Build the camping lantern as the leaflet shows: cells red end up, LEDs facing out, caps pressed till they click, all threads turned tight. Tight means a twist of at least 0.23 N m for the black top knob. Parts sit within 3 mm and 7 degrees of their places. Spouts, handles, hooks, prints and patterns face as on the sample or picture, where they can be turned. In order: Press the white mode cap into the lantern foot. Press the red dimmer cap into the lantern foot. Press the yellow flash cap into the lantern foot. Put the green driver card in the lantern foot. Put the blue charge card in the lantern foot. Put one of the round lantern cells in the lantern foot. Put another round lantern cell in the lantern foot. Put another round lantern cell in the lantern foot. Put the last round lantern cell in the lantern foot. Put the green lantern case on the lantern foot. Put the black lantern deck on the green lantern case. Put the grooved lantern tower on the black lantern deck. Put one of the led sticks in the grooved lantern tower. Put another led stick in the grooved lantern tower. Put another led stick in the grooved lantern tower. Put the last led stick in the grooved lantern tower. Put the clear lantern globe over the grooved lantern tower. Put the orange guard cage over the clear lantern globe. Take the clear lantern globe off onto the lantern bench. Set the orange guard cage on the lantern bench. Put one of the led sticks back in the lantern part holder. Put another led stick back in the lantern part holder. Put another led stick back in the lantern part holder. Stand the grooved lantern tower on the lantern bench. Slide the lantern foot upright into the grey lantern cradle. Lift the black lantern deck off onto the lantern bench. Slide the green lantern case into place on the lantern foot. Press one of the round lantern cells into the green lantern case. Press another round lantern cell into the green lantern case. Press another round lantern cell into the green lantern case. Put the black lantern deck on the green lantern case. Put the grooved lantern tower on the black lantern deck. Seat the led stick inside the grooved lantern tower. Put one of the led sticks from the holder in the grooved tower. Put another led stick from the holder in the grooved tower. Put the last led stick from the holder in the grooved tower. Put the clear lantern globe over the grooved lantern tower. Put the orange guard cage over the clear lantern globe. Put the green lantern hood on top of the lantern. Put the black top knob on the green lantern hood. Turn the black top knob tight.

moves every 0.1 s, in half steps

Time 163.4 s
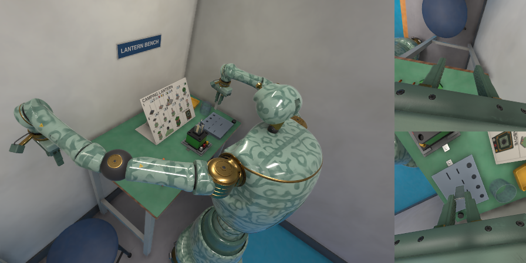C542 R565674510499600499428499570018e638630498 L400670366500600500418500557054e466628340

R464490451500432498500
R464490451500432500500
R462492451500430500500
R462496451500430500500
R462498451500432500500
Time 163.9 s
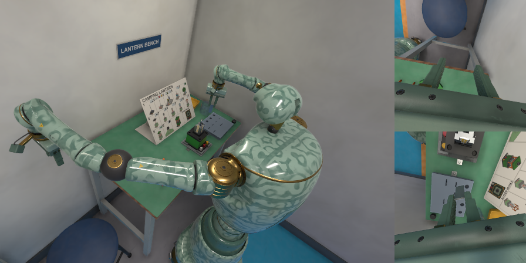C542 R556672498500600499401500517018e627631497 L400670366500600500418500557054e466628340

R462498451500432500500
R462500451500430502500
R462502451500430502500
R462504451500432500500
R462506451500432500500
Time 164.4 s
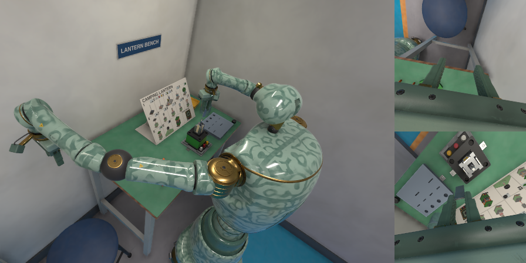C542 R545672485501600500412500453018e614635494 L400670366500600500418500557054e466628340

R464510453500434502500
R469512458500442502500
R477516471500460500500
R487518484500476500500
R495516493498488502500
